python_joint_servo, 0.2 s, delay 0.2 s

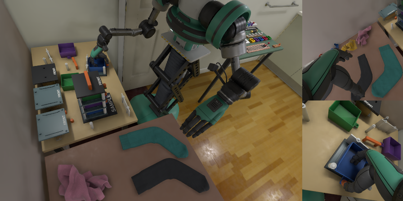R joints 4 13 -2 103 4 -88 28, 422 -263 845, -28 13 -95, 87 -39 -31, 61, tips 14 7 124, 24 82 126, 7 83 125, -10 40 66, -21 39 59. L joints -2 43 36 125 54 -97 2, 378 432 1108, 0 0 -100, -100 0 0, 96, tips 15 12 123, 21 -106 124, 4 -106 126, -13 -107 122, -28 -104 102. Torso joints 366. Base. Camera 752 502 1599, -47 -38 -80, -78 60 18
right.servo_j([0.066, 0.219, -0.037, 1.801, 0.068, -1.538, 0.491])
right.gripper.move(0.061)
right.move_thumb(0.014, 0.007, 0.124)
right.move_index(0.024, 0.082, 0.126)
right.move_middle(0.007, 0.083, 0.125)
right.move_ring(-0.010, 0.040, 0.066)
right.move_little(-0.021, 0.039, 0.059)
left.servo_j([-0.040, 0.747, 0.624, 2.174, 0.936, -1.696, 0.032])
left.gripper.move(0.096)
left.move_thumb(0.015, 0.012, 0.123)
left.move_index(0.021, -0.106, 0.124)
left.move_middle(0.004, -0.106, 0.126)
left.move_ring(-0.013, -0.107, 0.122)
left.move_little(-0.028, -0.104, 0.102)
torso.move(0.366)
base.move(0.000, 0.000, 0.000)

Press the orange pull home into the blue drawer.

right.servo_j([0.048, 0.220, -0.037, 1.841, 0.059, -1.544, 0.497])
right.gripper.move(0.051)
right.move_thumb(0.018, 0.019, 0.125)
right.move_index(0.024, 0.088, 0.126)
right.move_middle(0.006, 0.084, 0.125)
right.move_little(-0.022, 0.040, 0.060)
left.servo_j([-0.037, 0.749, 0.623, 2.173, 0.937, -1.697, 0.034])
